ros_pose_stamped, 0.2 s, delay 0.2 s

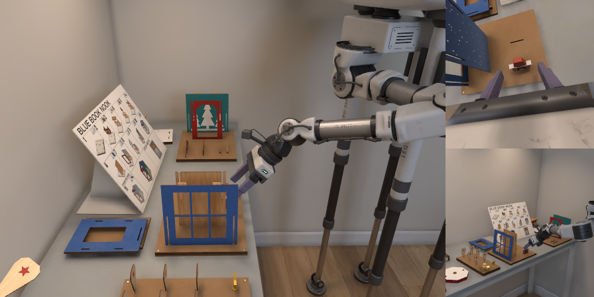R 641 88 64, 64 -18 -75, -26 -96 0, 72. Base. Camera 904 857 588, -25 -86 -45, -96 28 0
pose: {position: {x: 0.6409, y: 0.0880, z: 0.0640}, orientation: {x: 0.926, y: -0.124, z: 0.352, w: 0.048}}
gripper: {position: 0.0720}
base: {forward: 0.0000, left: 0.0000, turn_left: 0.000}

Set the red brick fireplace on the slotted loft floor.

pose: {position: {x: 0.6636, y: 0.0819, z: 0.0367}, orientation: {x: 0.927, y: -0.123, z: 0.352, w: 0.049}}
base: {forward: -0.0001, left: 0.0002, turn_left: 0.000}
